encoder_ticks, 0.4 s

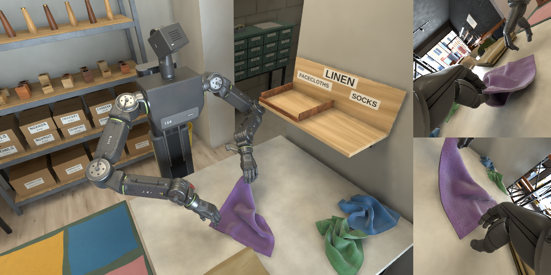R joints 58 43 -80 98 61 -42 6, 522 -88 63, 3 3 -100, 62 78 4, 34, tips 13 16 104, 18 63 105, 4 63 105, -11 64 102, -23 65 92. L joints 12 48 -37 128 17 -50 34, 465 134 107, 30 -15 -94, -84 41 -34, 2, tips 13 -35 103, 17 -48 105, 4 -50 104, -11 -45 102, -23 -47 91. Torso joints 716. Base. Camera 1081 -342 907, -73 36 -58, 49 87 -8
2712,2534,1135,3169,2744,1566,2114,34,13,16,104,18,63,105,4,63,105,-11,64,102,-23,65,92,2187,2598,1622,3501,2245,1480,2438,2,13,-35,103,17,-48,105,4,-50,104,-11,-45,102,-23,-47,91,716,0,0,2048

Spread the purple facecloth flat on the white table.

2710,2443,1101,3041,2858,1587,1917,34,12,16,104,18,63,105,4,63,105,-11,64,102,-23,66,92,2187,2598,1622,3501,2245,1480,2438,0,14,-41,101,18,-44,103,4,-49,104,-11,-45,102,-23,-47,91,716,0,0,2048
